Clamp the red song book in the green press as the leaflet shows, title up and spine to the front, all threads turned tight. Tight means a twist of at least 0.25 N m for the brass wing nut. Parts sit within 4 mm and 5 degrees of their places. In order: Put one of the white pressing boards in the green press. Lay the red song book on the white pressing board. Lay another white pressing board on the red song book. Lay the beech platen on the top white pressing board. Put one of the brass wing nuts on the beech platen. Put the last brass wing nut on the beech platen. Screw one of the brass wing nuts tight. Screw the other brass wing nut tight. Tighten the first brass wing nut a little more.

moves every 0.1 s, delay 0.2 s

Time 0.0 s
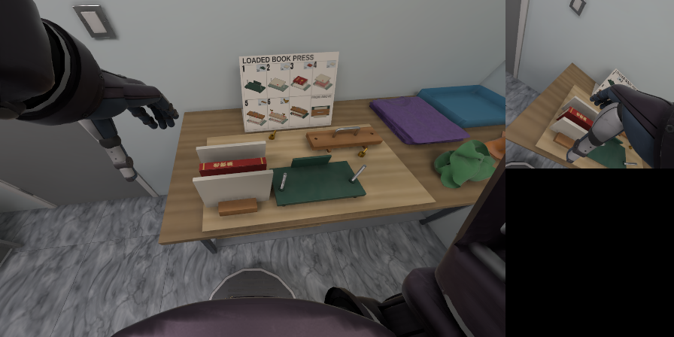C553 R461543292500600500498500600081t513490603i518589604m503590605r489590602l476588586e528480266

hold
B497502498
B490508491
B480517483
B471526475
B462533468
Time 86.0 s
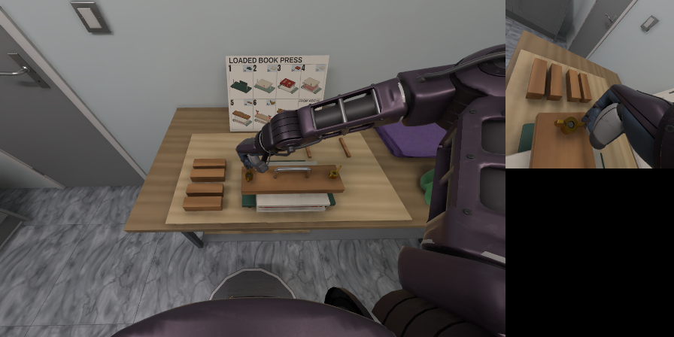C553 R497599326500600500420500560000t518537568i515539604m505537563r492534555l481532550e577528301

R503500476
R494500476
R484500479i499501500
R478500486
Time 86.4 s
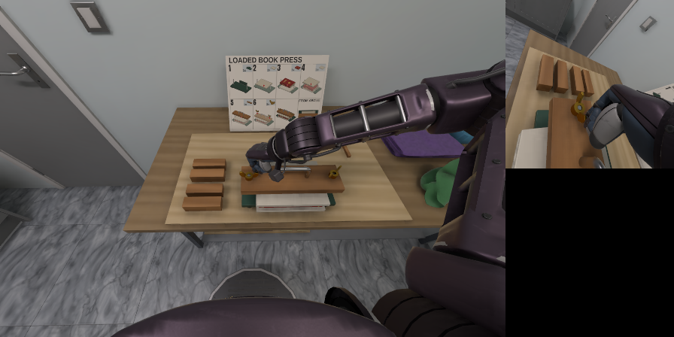C553 R503599320500600500420500561000t518537568i514543605m505537563r492534555l481532550e582528297

R474500495i500501500
R475500505i499502501
R480501515i499503501
R488501521i499503501
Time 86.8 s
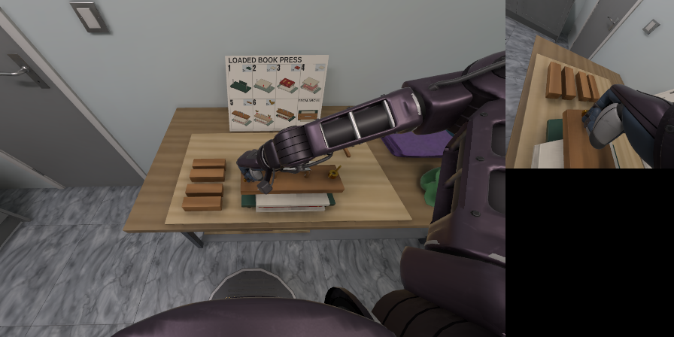C553 R496599315500600500420501560000t518537568i515540604m505537563r492534555l481532550e577529301

R498500523
R507500522
R516499517e511495493
R522500510
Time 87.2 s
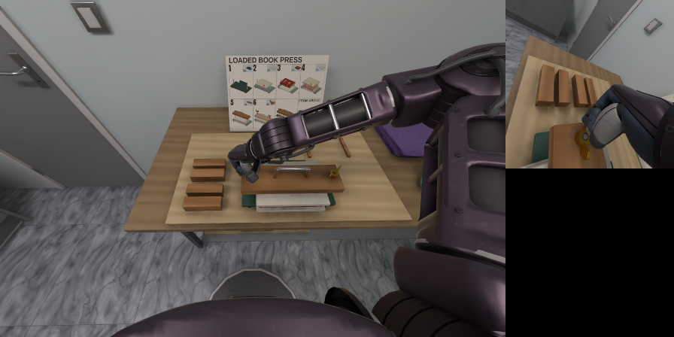C553 R491599322501600499420501560000t518537568i514540604m505537563r492534555l481532550e572529303

R523500499
R521500492
R512500492
hold
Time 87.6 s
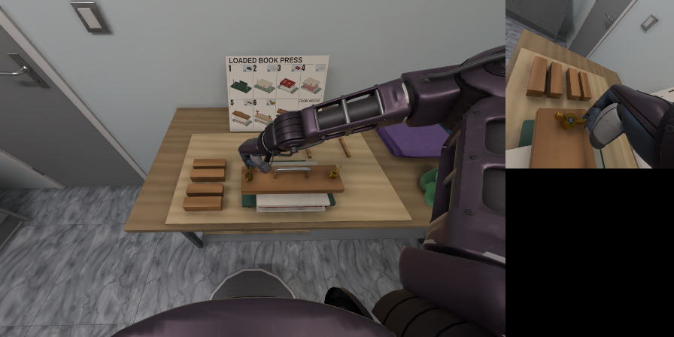C553 R500599326500600500420500560000t518537568i514543606m505537563r492534555l481532550e580528299

R500500498i500497499
hold
Ri500496499
R498499500i500497499
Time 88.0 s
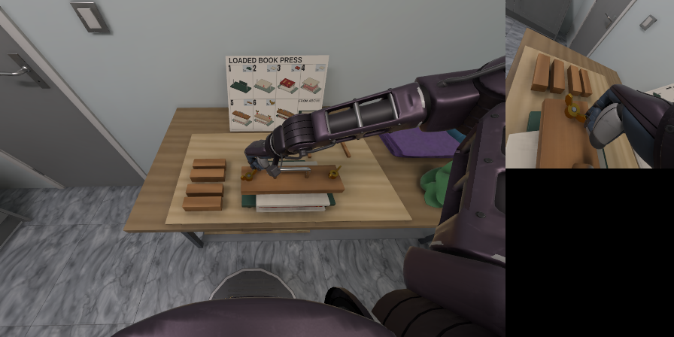C553 R502599325500600500420500560000t518537568i514544606m505537563r492534555l481532550e581528298

R495498501
R494493502i501494498
R495484503500501500500
R504474501500505500500
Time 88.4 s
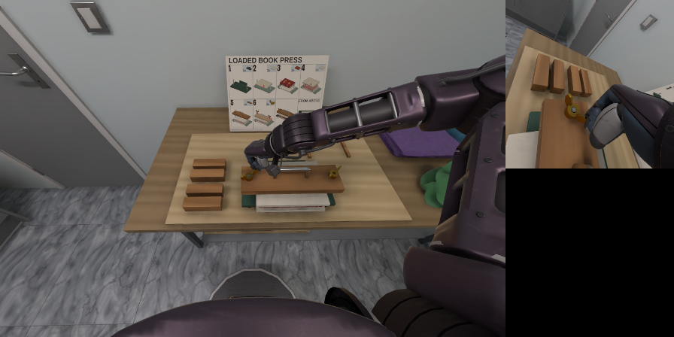C553 R501599325500600500420501560000t518537568i514541605m505537563r492534555l481532550e580528298

R516466497500509500500
R530466494500513500500i500501500e525481471
R540470492500516500500e532486464
R546480491500518500500e536496462
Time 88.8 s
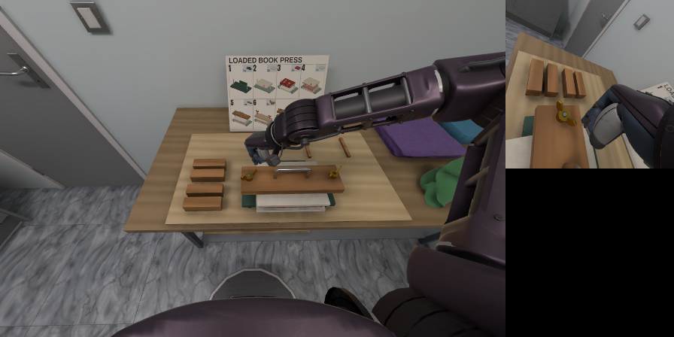C553 R503591325500600499424501565000t518537568i515538604m505537563r492534555l481532550e582523295

R550491490500519499500e539509462
R553500490500519499500e541525462
R554507489500519499500e541534460
R555511489500519499500e538541458
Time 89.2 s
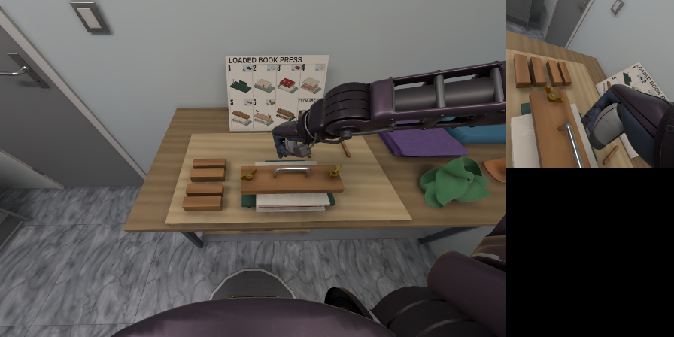C553 R523582322500600500444500583000t518537568i515538604m505537563r492534555l481532550e600524277

R555512489500519499500
R553513490499518499500
R548515491499517499500
R537514493499513499500
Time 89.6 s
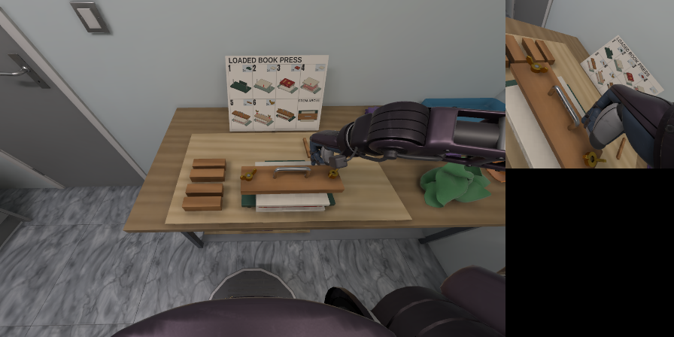C553 R542585319500600500463500593000t518537568i515538604m505537563r492534555l481532550e610535264

R524512496500509499500
R512507498500505499500
hold
R500501500
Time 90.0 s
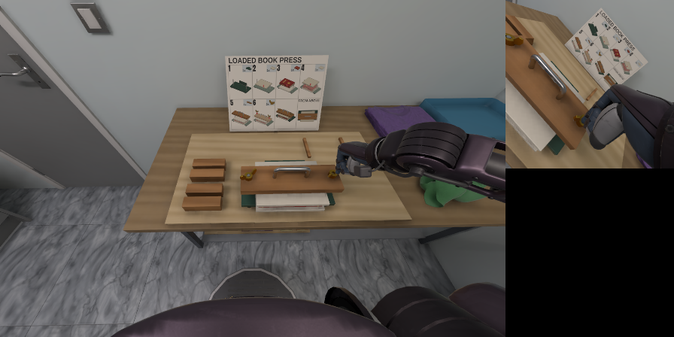C553 R557590316500600499481501598000t518537568i515538604m505537563r492534555l481532550e615546252

hold
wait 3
R499499501
R499499502
hold
